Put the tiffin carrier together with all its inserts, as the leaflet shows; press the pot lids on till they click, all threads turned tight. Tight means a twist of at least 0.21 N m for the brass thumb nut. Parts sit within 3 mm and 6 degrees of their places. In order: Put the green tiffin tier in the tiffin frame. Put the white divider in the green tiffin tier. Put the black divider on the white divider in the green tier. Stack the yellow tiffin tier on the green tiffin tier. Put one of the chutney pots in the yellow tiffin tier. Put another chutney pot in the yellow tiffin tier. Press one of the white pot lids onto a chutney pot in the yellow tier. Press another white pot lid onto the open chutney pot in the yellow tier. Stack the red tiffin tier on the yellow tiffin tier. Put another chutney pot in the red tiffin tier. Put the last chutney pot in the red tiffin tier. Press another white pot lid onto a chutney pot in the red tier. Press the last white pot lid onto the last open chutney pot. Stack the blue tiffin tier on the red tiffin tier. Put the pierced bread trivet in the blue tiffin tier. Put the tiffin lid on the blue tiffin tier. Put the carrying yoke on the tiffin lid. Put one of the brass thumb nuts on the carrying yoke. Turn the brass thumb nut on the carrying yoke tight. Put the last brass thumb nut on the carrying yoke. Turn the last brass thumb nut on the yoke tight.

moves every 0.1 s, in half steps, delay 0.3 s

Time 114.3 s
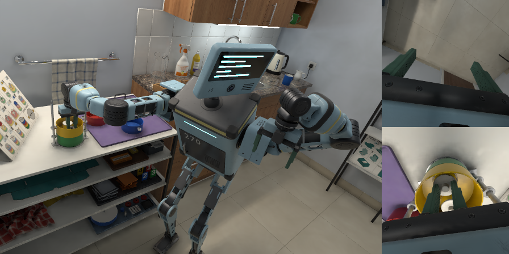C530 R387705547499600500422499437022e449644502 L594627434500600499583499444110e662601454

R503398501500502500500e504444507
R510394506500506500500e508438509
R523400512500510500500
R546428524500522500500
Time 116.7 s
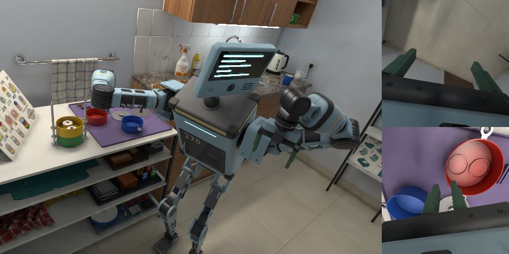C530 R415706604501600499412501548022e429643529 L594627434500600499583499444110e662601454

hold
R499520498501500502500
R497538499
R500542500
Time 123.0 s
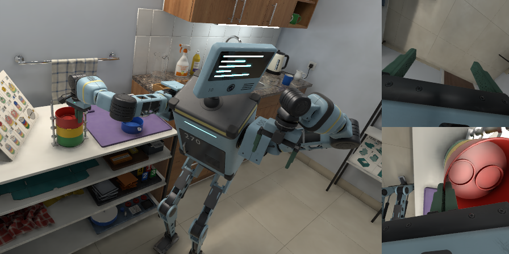C530 R397693546500600500411500546003e457635497 L594627434501600499583499444110e662601455

R500500500500500500512
hold
hold
hold
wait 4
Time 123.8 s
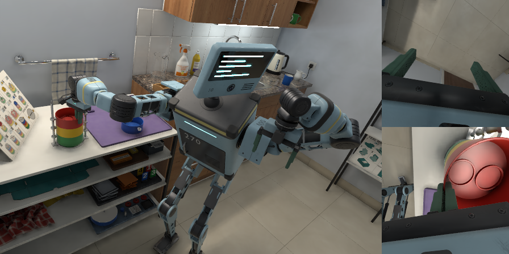C530 R397694545500600500411500546003e457636497 L594627434500600499583499444110e662601455

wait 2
R500470500
R501436502500500500504e506462506
R508412505e510448508
R518404510500498500520e514448508
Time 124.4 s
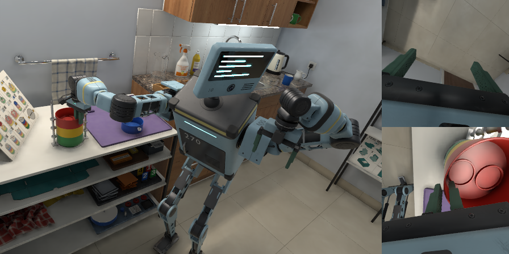C530 R397692546500600500411500546015e457635497 L594627434501600499583499444110e662601455

R544422527500492500500e521454504
R571452549499488498522e526458501
R581482566499486498500e518468503
R574504577500486500505e503476510
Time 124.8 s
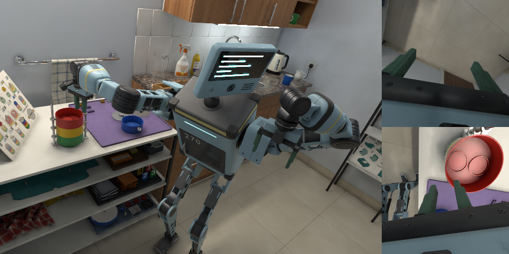C530 R402673548499600500410499544039e461624499 L594627434501600499583499444110e662601455

R556520587502486499500e480482521
R540528599502486499500e456480540
R528534607502486499500e439482554
R521534606502486499500e435480566
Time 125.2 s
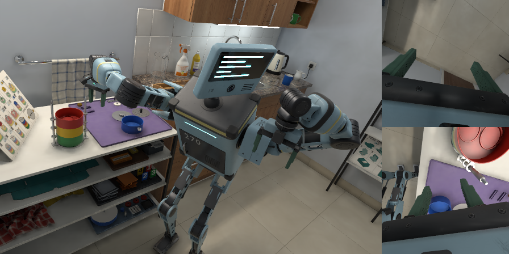C530 R416671562499600499407499536058e463619500 L594627434500600499583499444110e661601455

R520532604502486499500
R521532606500486500500
R520532604500486500500
R520532604502486499500e446490593
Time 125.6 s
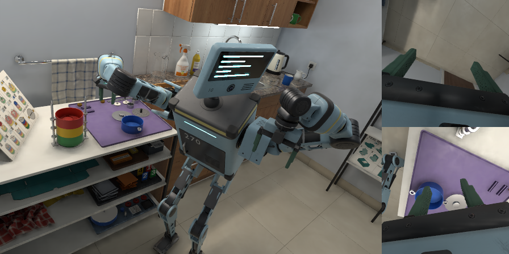C530 R423678584500600500403500525058e451614511 L594627434500600499583499444110e662601455

R519532603502486499500e453490597
R521532602500486500500e449514595
R520532604501486502500e449534598
R518532605503486501500e459534599
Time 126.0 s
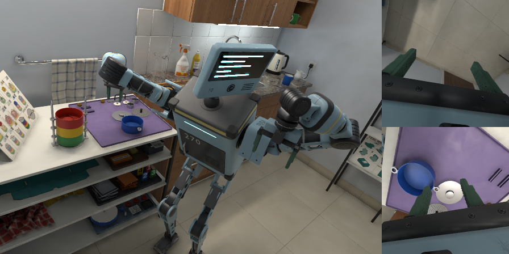C530 R428686610500600499401500513058e436611537 L594627434500600499583499444110e662601455

R520532604503486501500e464544600
R520532604500486500500e472546605
R520530604500486500500e478552601
R519532603501486502500e486558599
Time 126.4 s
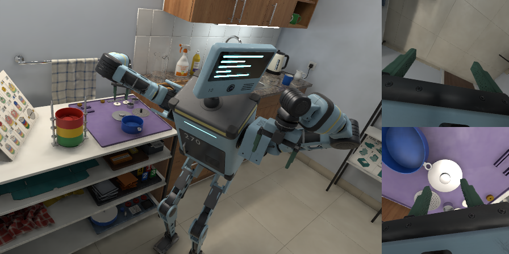C530 R432692630500600500400500504058e428616553 L594627434500600499583499444110e662601455

R520532604501488502500
R519532603501488502500
R519534595502488499500
R516536581502490499500e514554575
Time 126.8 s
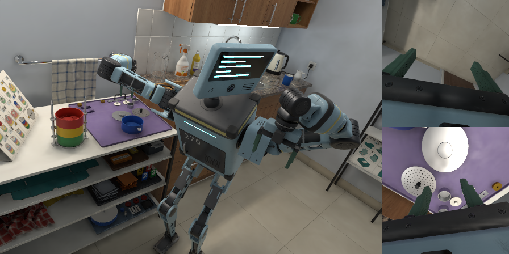C530 R437699653500600499400500493058e424628576 L594627434500600499583499444110e662601455

R507540547501494502500
R500540516
R497524499
hold
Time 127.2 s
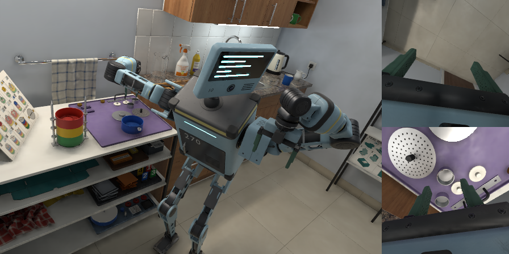C530 R442707672500600499401500485058e427639597 L594627434500600499583499444110e662601455

R499500498
hold
R500506500
R500524500
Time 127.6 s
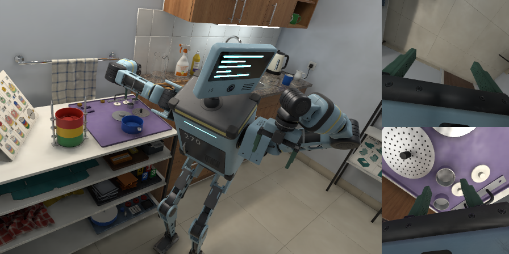C530 R441711673499600500401499485058e428641599 L594627434500600499583499444110e662601455

R499544498
R499552498
R500548500
R500540500
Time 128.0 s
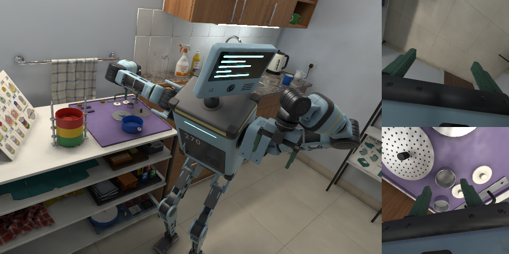C530 R441715673499600500401499485058e428641599 L594627434500600499583499444110e662601455

R500528500
R500514500
hold
hold
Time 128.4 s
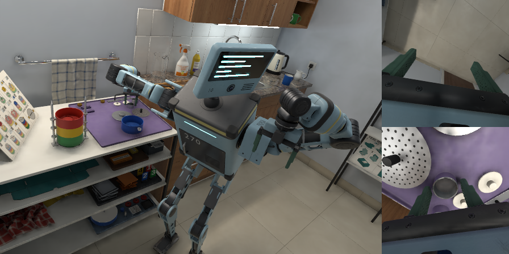C530 R441725673499600500401499485058e428643602 L594627434500600499583499444110e662601455

R500500500500498500460
R500500500500498500460
R500500500500500500460
R500500500500502500490
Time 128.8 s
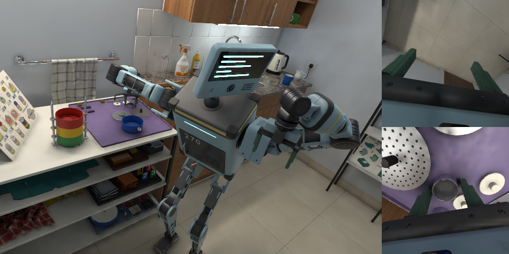C530 R441726673499600500401499485058e429643602 L594627434500600499583499444110e662601455

R500500500500500500490
R500500500500500500490
hold
hold
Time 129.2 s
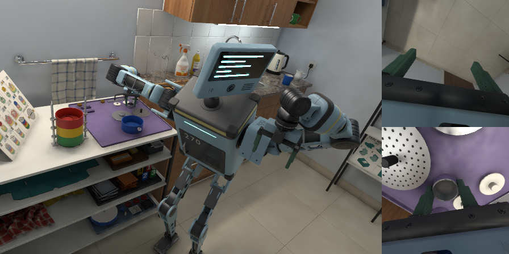C530 R441726673499600500401499485046e429643602 L594627434500600499583499444110e662601455

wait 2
R498470497
R494440490500498500500
R482428466500494500500
R471430443500492500500
R460442424500490500500
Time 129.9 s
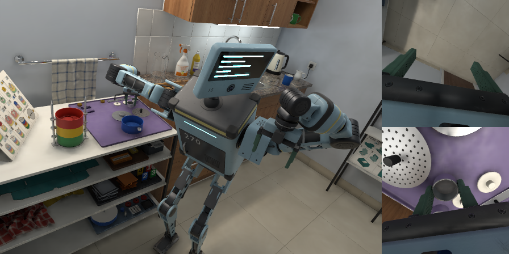C530 R441722672499600500401499484046e428643601 L594627434501600499583499444110e661601455

R454458414499490498500e487456410
R452466407499488498500
R452466407499488498500
R453466409500488500500
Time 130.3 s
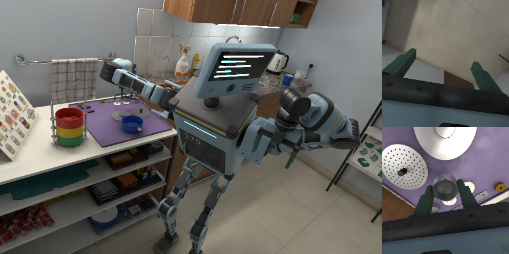C530 R434708659499600501402499478046e424635587 L594627434501600499583499444110e661601455

R452464410500488500500
R452466410497488499500e515474415
R450466408497488499500e520474416
R453466409500488500500
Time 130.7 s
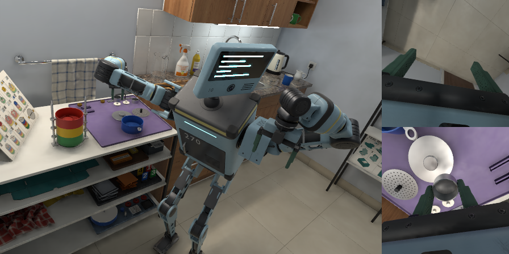C530 R423700639500600501405500469046e423628566 L594627434501600499583499444110e662601455

R453466409500488500500
R453466409498488501500
R452466410498488501500
R450466408500488500500e532490437
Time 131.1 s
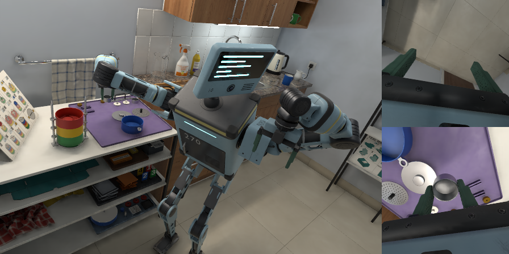C530 R412693619500600501408500461046e427623547 L594627434501600499583499444110e661601455

R450466408499490498500e532490444
R450464408499488498500e532490451
R452466410500488500500
R452466407498488501500
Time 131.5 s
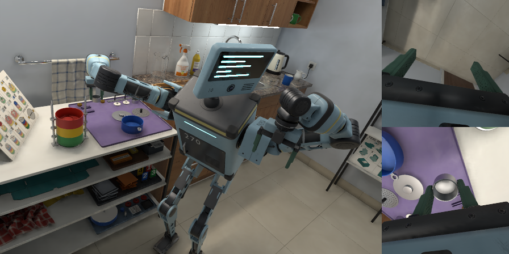C530 R400684597500600500412500452046e434621528 L594627434501600499583499444110e662601455

R453466409498488501500
R450466408498488501500
R453472412500488500500e517498481
R458504420500490500500e509510483
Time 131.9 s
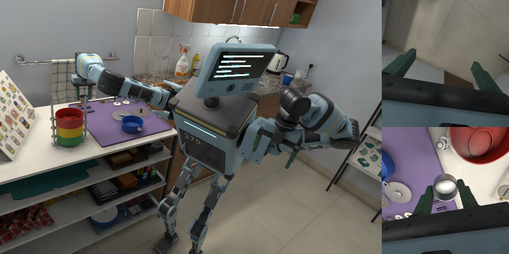C530 R390678579500600500417500445046e439621521 L594627434501600499583499444110e662601455

R467540436498492501500e500528484
R479572464e496536486
R493584488e496536489
R500572500
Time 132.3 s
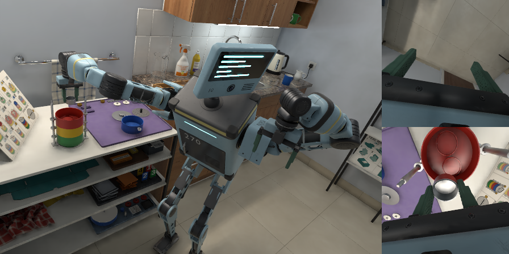C530 R380676561500600500421501438046e442622516 L594627434500600499583499444110e661601455

R501550502
R501526502
hold
R500500500
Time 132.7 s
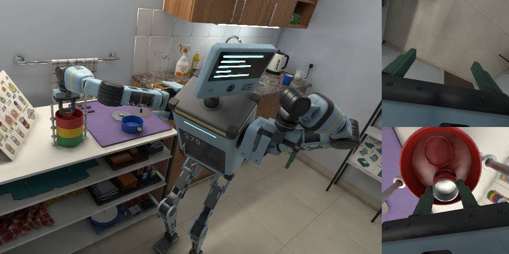C530 R378693558500600500422500437046e440631514 L594627434500600499583499444110e661601455

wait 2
R500504500
R498508501501498502500
R498510501
R500510500
